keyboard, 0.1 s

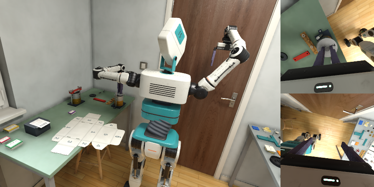R 651 209 1225, 0 100 0, 96 0 -28, 128. L -156 615 1509, 0 100 0, 77 0 -64, 23. Base. Camera 1566, 3 38 93, 100 -9 0

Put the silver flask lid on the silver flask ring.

L> a2 f4 w1 x6
